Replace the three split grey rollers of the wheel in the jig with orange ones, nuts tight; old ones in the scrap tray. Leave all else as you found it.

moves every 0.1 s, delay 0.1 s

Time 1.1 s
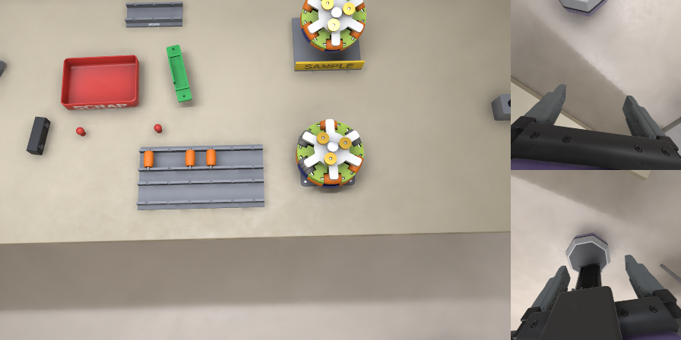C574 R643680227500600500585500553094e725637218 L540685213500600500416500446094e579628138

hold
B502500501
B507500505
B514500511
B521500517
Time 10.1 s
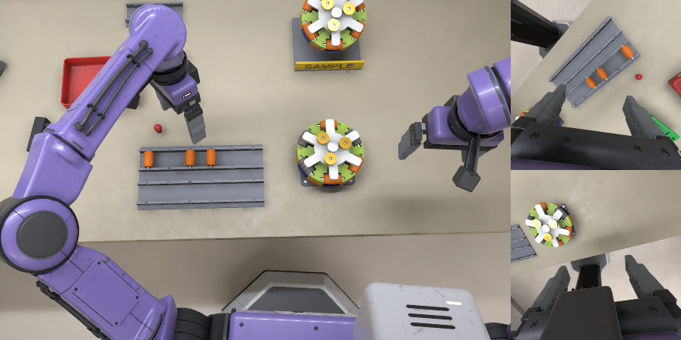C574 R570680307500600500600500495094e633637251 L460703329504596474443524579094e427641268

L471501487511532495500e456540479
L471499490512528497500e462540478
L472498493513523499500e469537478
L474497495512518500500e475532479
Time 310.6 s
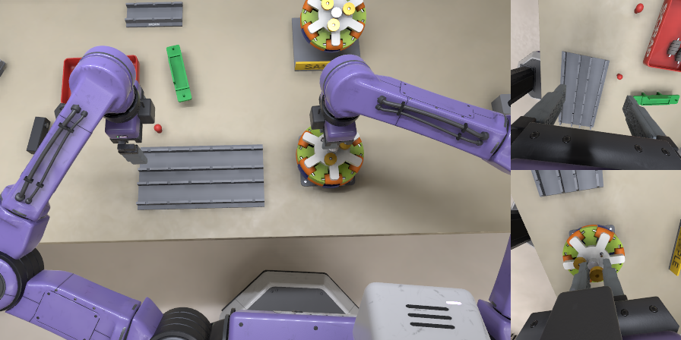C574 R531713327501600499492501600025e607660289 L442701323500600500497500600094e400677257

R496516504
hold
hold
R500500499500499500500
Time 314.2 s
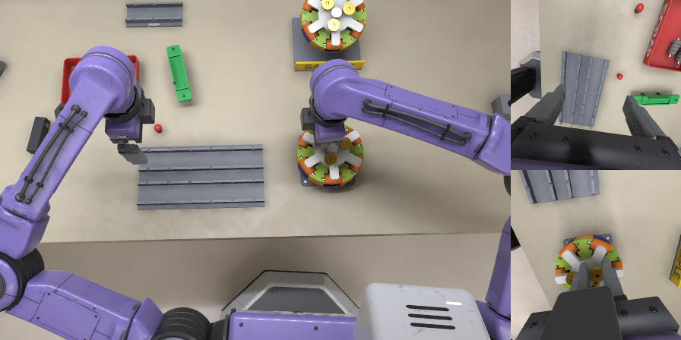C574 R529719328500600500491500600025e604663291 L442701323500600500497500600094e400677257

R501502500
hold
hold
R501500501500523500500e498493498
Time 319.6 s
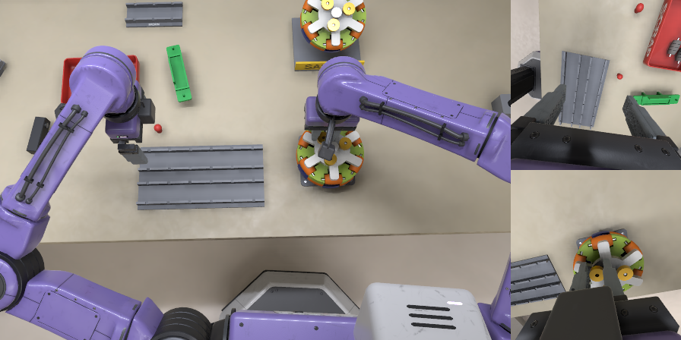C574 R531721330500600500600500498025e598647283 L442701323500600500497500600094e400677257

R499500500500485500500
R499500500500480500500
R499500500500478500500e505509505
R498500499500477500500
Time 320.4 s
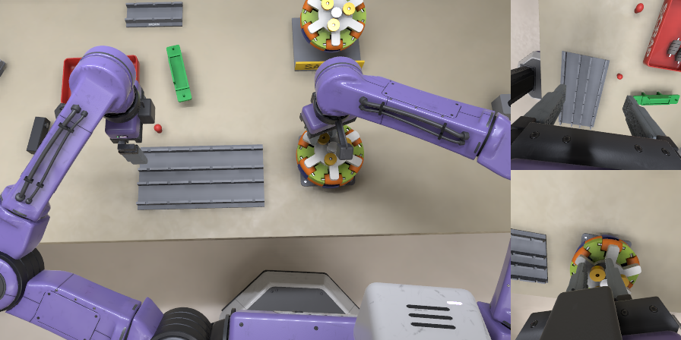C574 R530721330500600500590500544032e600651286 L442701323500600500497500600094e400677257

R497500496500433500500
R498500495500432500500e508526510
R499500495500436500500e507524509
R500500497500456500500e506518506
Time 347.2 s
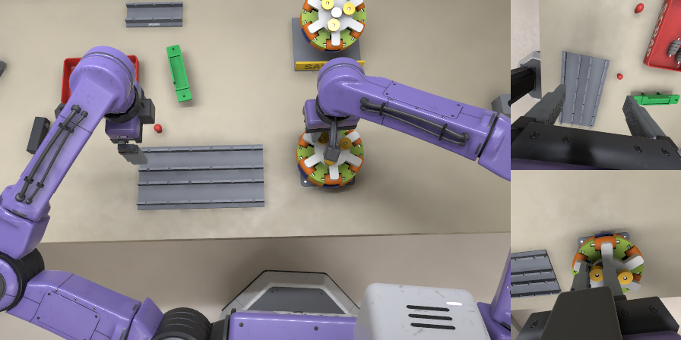C574 R531721330500600500600500504024e599649284 L442701323500600500497500600094e400677257

R499499500500486500500
R499499500500479500500
R498499500500477500500
R498499500500477500500
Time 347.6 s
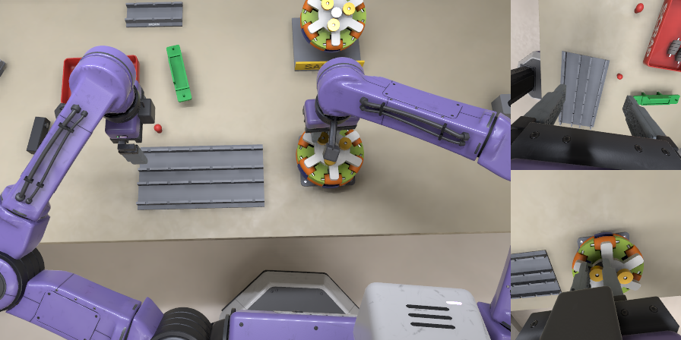C574 R531721330500600500599500516032e600650285 L442701323500600500497500600094e400677257

R498500499500475500500e504510506
R498501498500462500500
R497501497500447500500e508520510
R497501496500436500500
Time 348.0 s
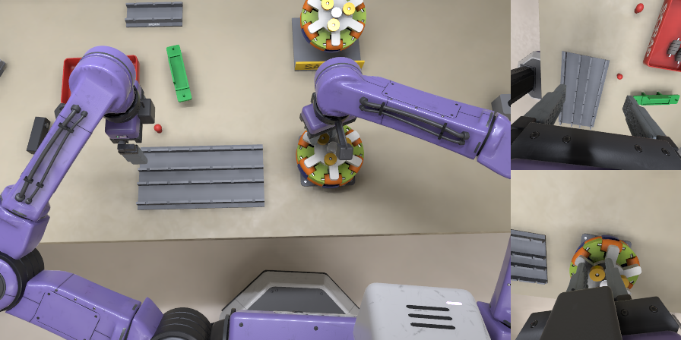C574 R530721330500600500590500544032e601653287 L442701323500600500497500600094e400677257

R497500496500433500500e507525510
R498500495500432500500e506526510
R499500495500436499500e506526509
R500500497501455500500e504517506
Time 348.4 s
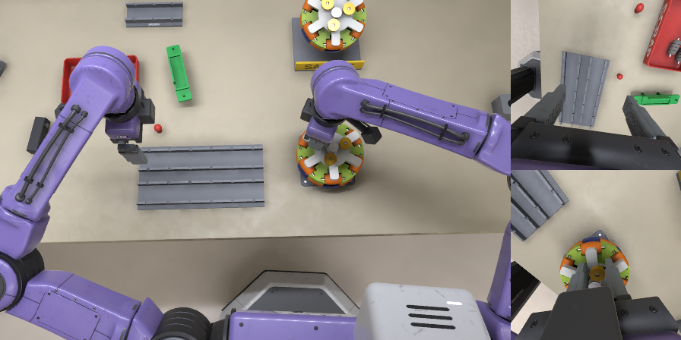C574 R529721329500600500531500595032e604661290 L442701323500600500497500600094e400677257

R500500499501481500489
R500500501500517500500
R500500503500545500500e495483495
R501500504500562500500
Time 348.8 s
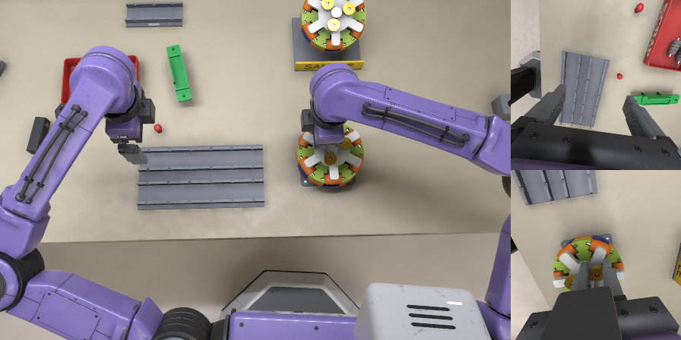C574 R529721328500600500506500600024e604662291 L442701323500600500497500600094e400677257

R502500504500567500500e493477491
R503500504500568500500e492477490
R504500503500568500500e492477489
R505500502500568500500e492476488
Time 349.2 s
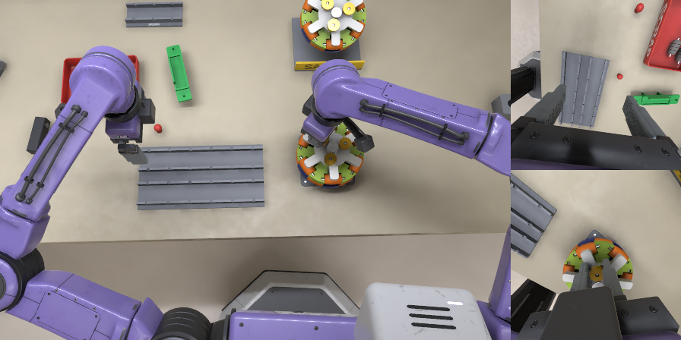C574 R530721330500600500570500572024e602656288 L442701323500600500497500600094e400677257

R505500502500564500500e491477488
R504500501500545500500e494484491
R502500500500522500515
R500500500500499500508
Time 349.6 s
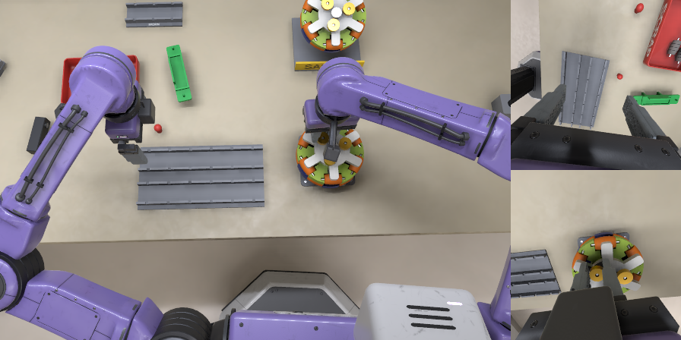C574 R531721330500600500600500504024e599649284 L442701323500600500497500600094e400677257

R499500500500486500500
R499499500500479500500
R498499500500477500500
R498499500500477500500e504509505
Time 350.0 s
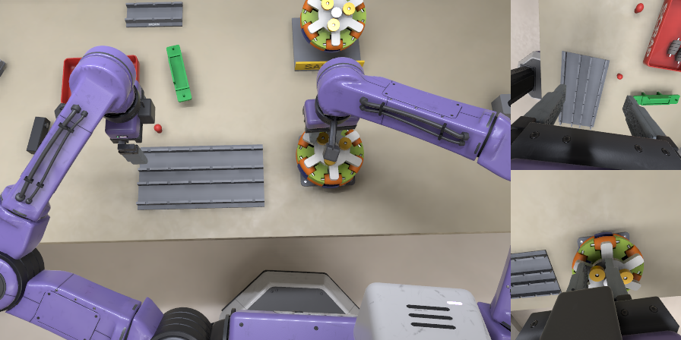C574 R531722330500600500599500512032e599649285 L442701323500600500497500600094e400677257

R498500499500475500500
R498501498500462500500e506516508
R497500497500447500500
R497500497500436500500e508524511
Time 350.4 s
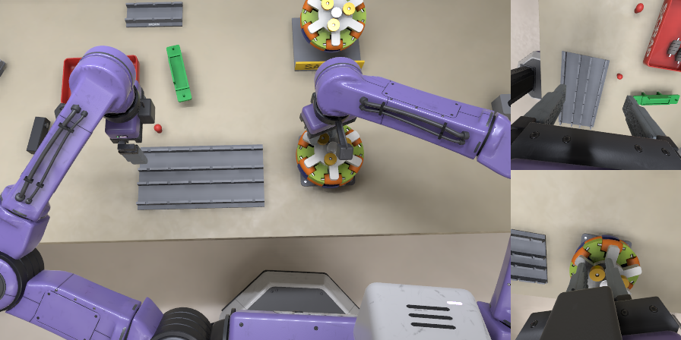C574 R530721330500600500586500552032e602655287 L442701323500600500497500600094e400677257

R497500496501433500500
R498501495501432500500e508526510
R499500495501436500500e507524508
R500500497500455499500e503518506
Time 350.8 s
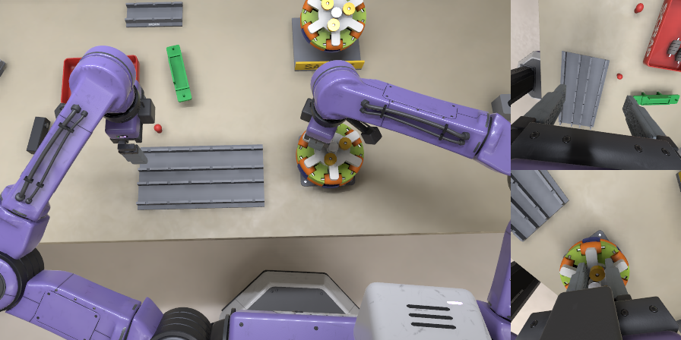C574 R529721329500600500521500598032e604663291 L442701323500600500497500600094e400677257

R500500499500482499489
R500500501500517500500
R500500503500545500500e496483494
R501500504500562500500
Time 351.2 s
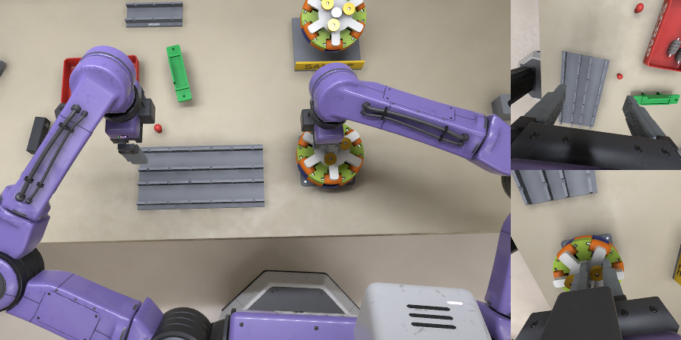C574 R529721328500600500506500600024e604663291 L442701323500600500497500600094e400677257

R502500504500567500500e493477491
R503500504500568500500e493477490
R504500503500568500500e493478490
R505500503500568500500e492476488
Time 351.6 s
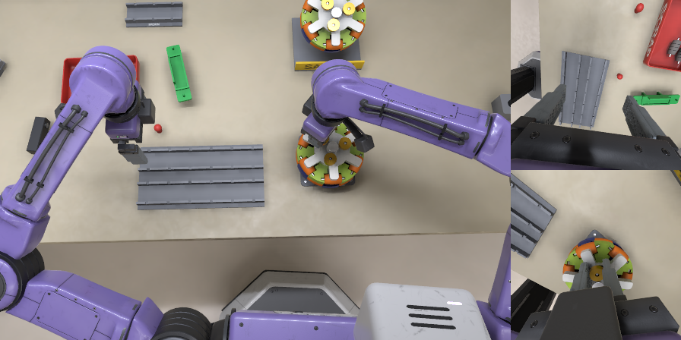C574 R530721330500600500577500564024e601654287 L442701323500600500497500600094e400677257

R505500502500564500500e492477488
R504500501500545500500e494484491
R502500501500519500514
R499500500500483500508
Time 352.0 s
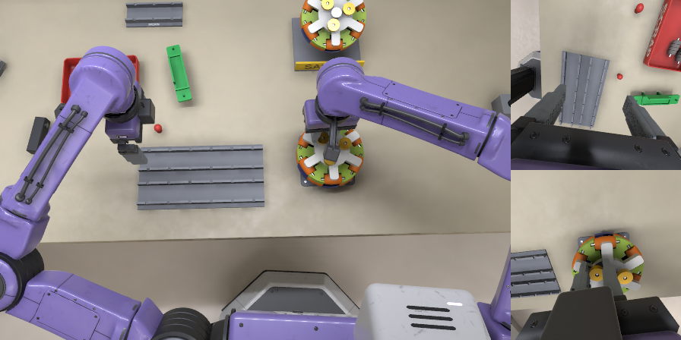C574 R531722330500600500600500504024e599649285 L442701323500600500497500600094e400677257

R497500500500458500500e506515508
R496500499500454500500
R497500499500463500500
R498499499501473500500
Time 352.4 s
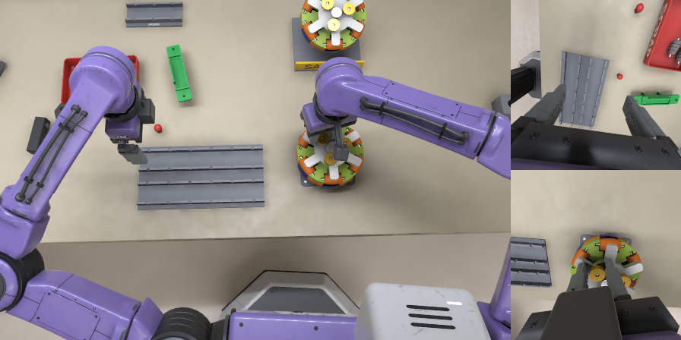C574 R530722330500600500593500536032e600652286 L442701323500600500497500600094e400677257

R499499499501477500500e504509504
R499500498500478500500
R499501498500475500500
R498500498500462499500e504514506
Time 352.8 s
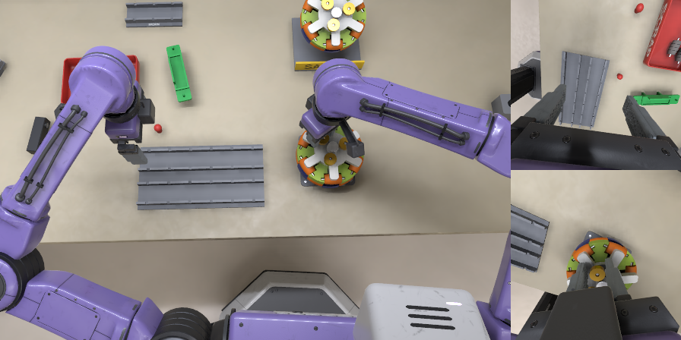C574 R530721330500600500577500563032e602655288 L442701323500600500497500600094e400677257

R498500496500447500500
R498500495500437500500e507524509
R499500495500437500500e507524508
R500500497500455500500
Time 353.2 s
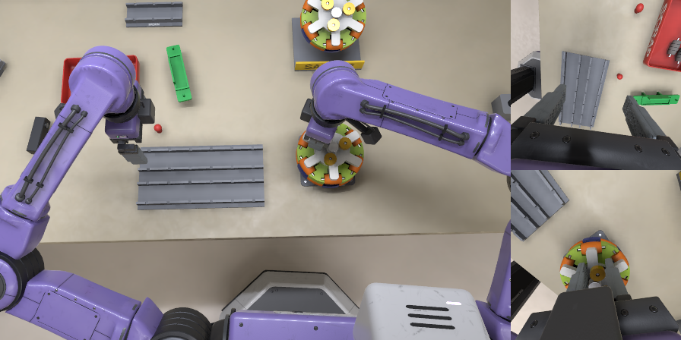C574 R529721329500600500531500595032e604661290 L442701323500600500497500600094e400677257

hold
hold
hold
hold
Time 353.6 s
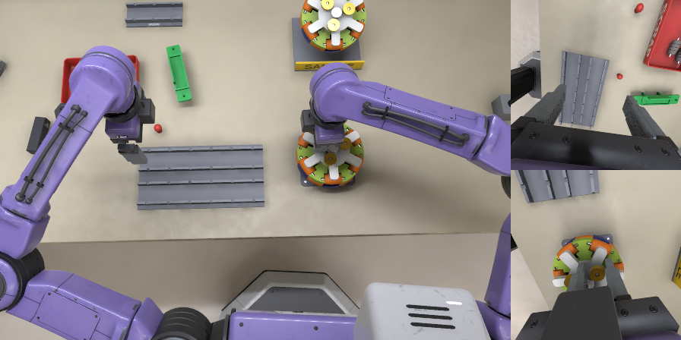C574 R529721328500600500491500600032e605666292 L442701323500600500497500600094e400677257

R500500502500523500489
R500500503500546500500e495483495
R501500504500564500500
R502500504500568500500e493476491
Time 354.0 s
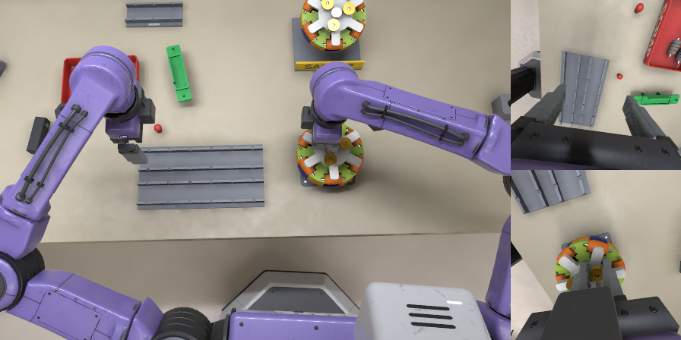C574 R529722329500600500515500599024e604663291 L442701323500600500497500600094e400677257

R503500504500568500500e492476490
R504500503500568500500e492477490
R505500503500568500500e491476489
R505500502500564500500e491478488
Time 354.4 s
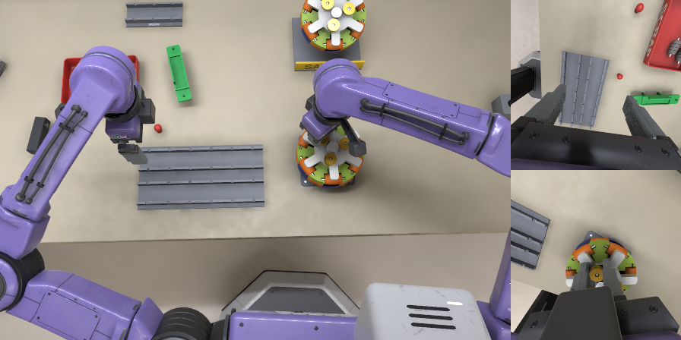C574 R530722330500600500583500555024e602654287 L442701323500600500497500600094e400677257

R504499501500545500500e493484491
Re496492495
hold
hold
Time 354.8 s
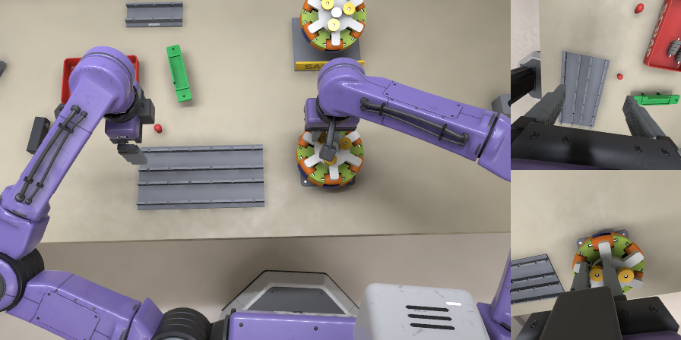C574 R531722330500600500600500499024e599648284 L442701323500600500497500600094e400677257

hold
R500499500500497500508
R499500499500480499500
R497500498500460499500e506515509
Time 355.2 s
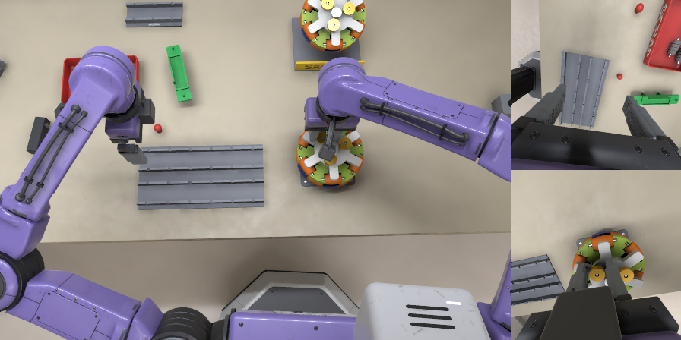C574 R531721330500600500600500500032e599648284 L442701323500600500497500600094e400677257

R496501498500445500500
R497500498500443500500
R498500498500454500500e507517508
R499500497500467500500
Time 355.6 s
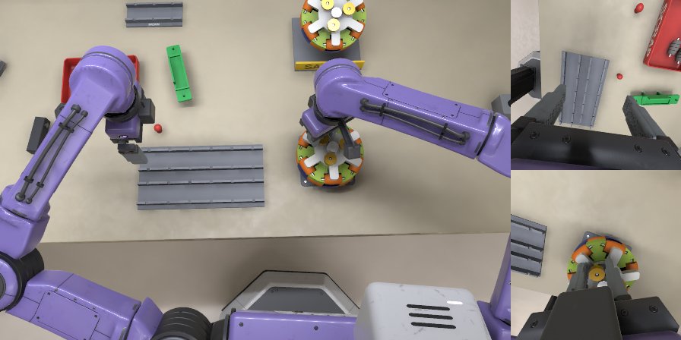C574 R530722330500600500581500559032e601654287 L442701323500600500497500600094e400677257

R499500498500476500500
R500500499500479500500
R500500499500480500500
R500500499500478500500
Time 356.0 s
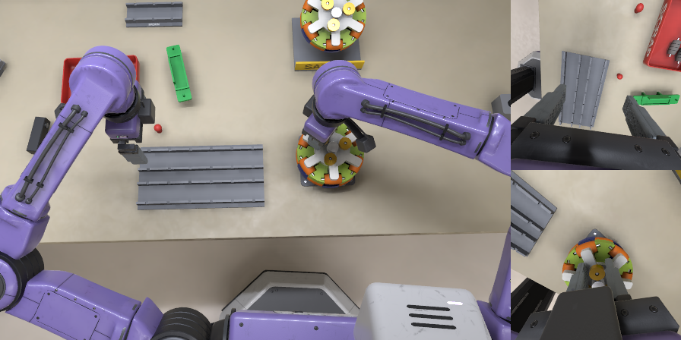C574 R530722329500600500558500581032e603657289 L442701323500600500497500600094e400677257

R500500498500467500500e504514505
R499500497500457500500
R499500497500465500500
R500500499500481500500
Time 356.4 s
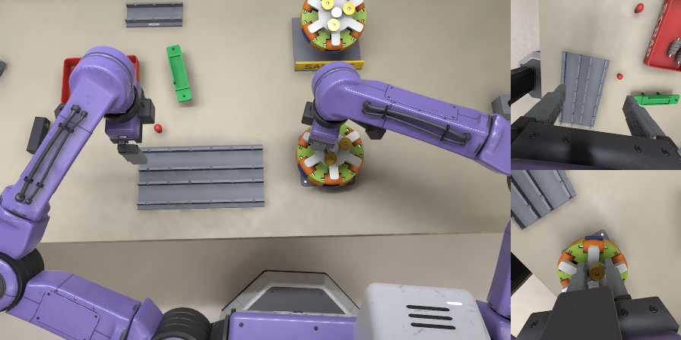C574 R530722329500600500520500598032e604662290 L442701323500600500497500600094e400677257

hold
hold
hold
R500500500500502500485
R500500500500504500500
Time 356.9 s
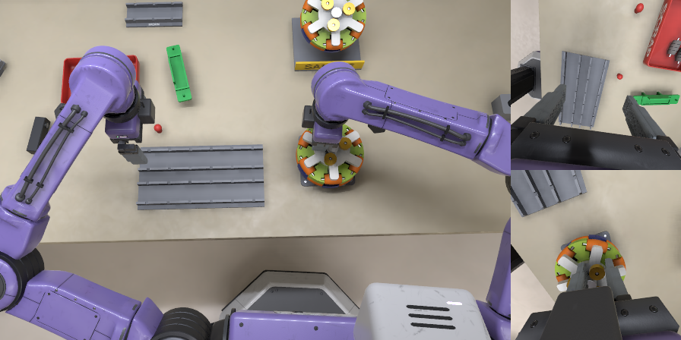C574 R530722328500600500511500599032e605663291 L442701323500600500497500600094e400677257

R500500500500507500500
R500500500500510500500e499499500
R500500500500513500500
R500500500500515500500
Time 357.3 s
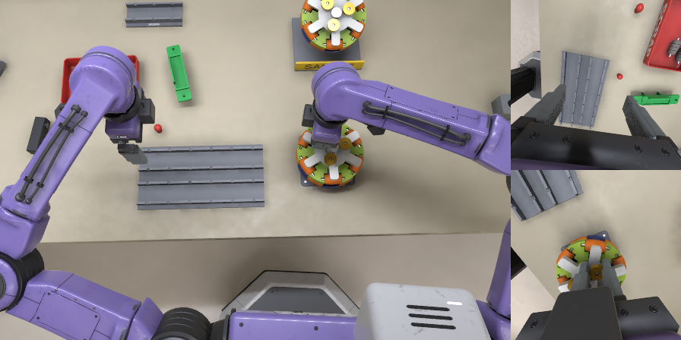C574 R530722329500600500518500598023e605662290 L442701323500600500497500600094e400677257

R500500500500517500500
R500500500500517500500
R500500500500517500500
R500500500500517500500e498495498
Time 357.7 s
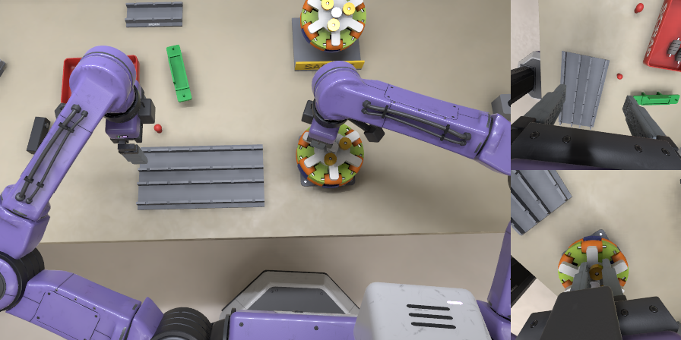C574 R530722329500600500536500593023e604660290 L442701323500600500497500600094e400677257

R500500500500514500500
R500500500500510500500
R500500500500507500500
R500500500500506500500
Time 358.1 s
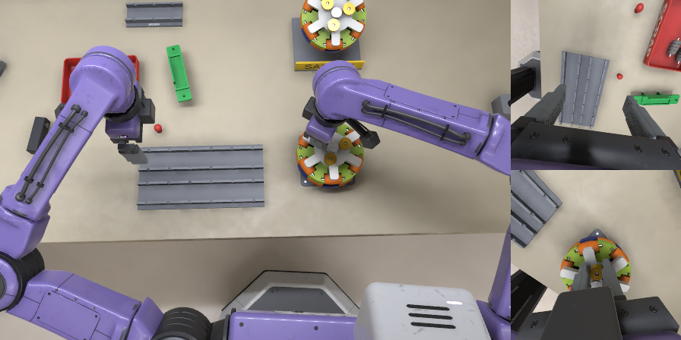C574 R530722329500600500551500586023e603659289 L442701323500600500497500600094e400677257

R500500500500506500500
R500500500500499500500
hold
hold
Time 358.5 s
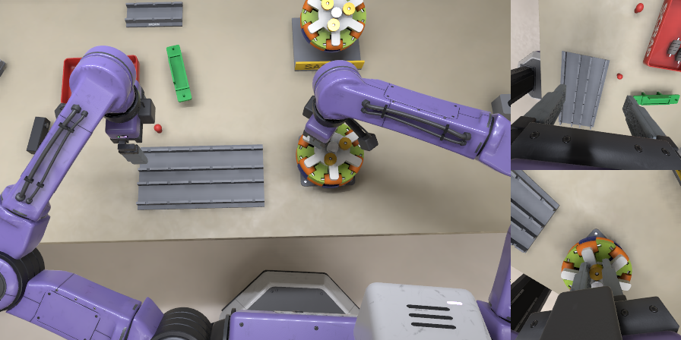C574 R530722329500600500556500583023e603658289 L442701323500600500497500600094e400677257

hold
hold
R500500500500499500515
R500500500500499500509
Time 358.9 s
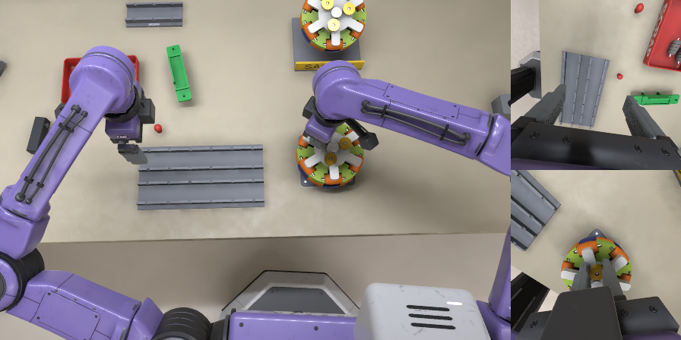C574 R530722329500600500554500584026e603658289 L442701323500600500497500600094e400677257

hold
hold
R500495500
R500486500
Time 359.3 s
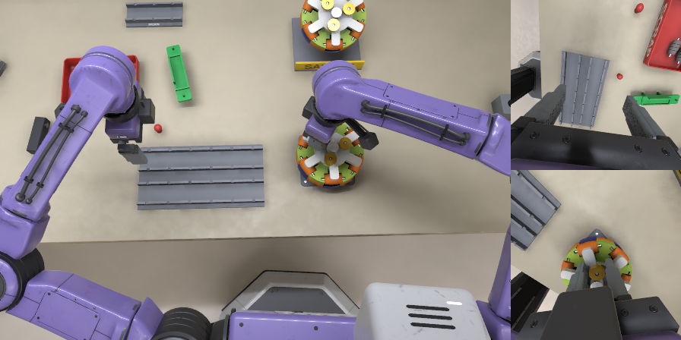C574 R530722329500600500553500585032e603658289 L442701323500600500497500600094e400677257

R504474499500499500500
R512463496500496500500e511487491
R526460493500492500500
R542467489500487500500
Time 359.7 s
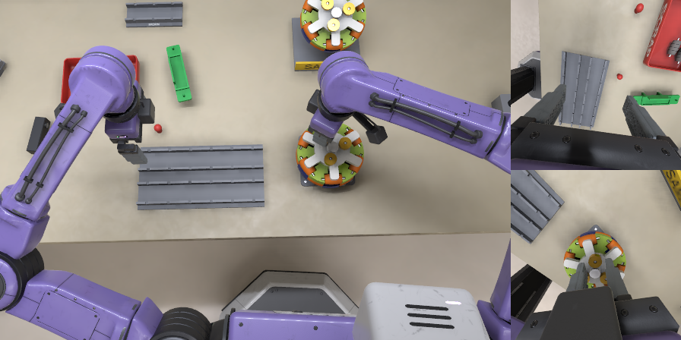C574 R532712328500600500551500586032e604655287 L442701323500600500497500600094e400677257

R555476487500484500540e548498480
R561481485499482500540e553503477
R560482485499482499540e550506476
R557483486499482499521e544506475
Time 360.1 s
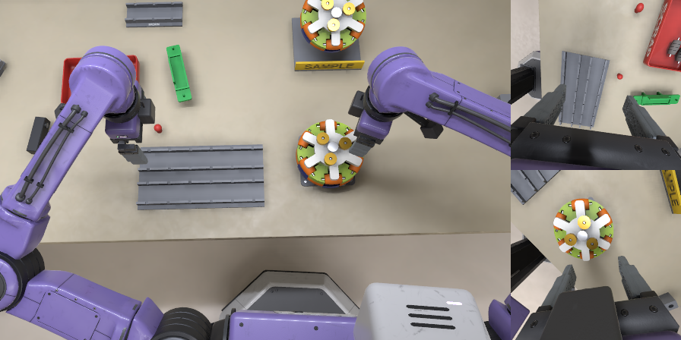C574 R553702323499600500531500595084e624654278 L442701323500600500497500600094e400677257

R549485487500485499500e537507476
R538489490500488499500
R525493493499492499500
R513497497
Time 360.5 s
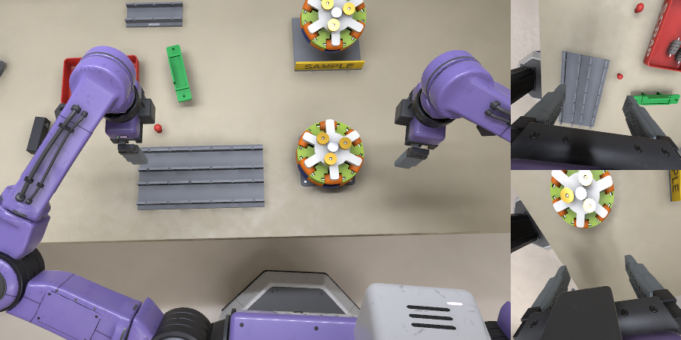C574 R567698320499600501517499599094e634656272 L442701323500600500497500600094e400677257

R505499499
hold
hold
hold
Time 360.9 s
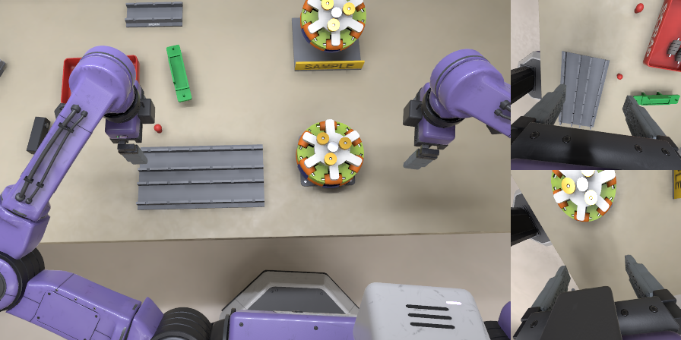C574 R569697319500600500514500599094e636656270 L442701323500600500497500600094e400677257

hold
hold
hold
hold
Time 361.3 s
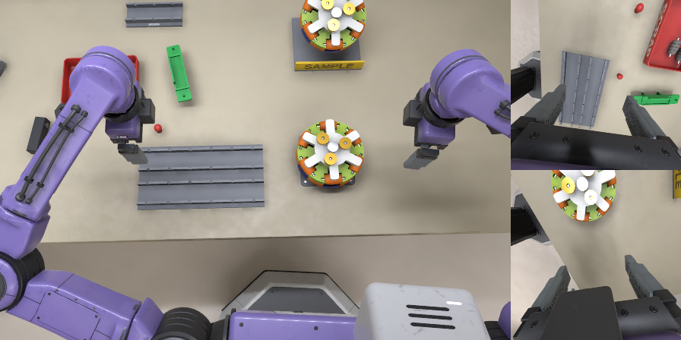C574 R569697319500600500514500599094e636656270 L442701323500600500497500600094e400677257

hold
hold
hold
hold
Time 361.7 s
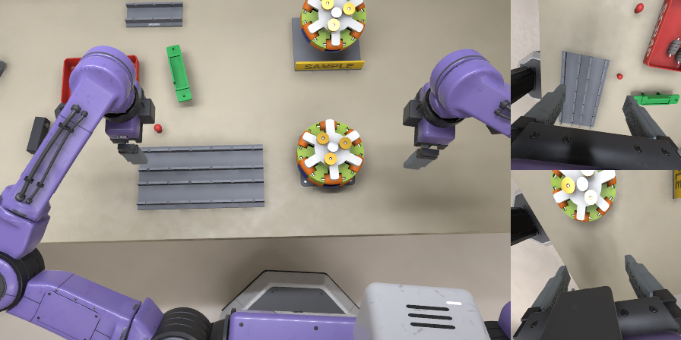C574 R569697319500600500514500599094e636656270 L442701323500600500497500600094e400677257

done
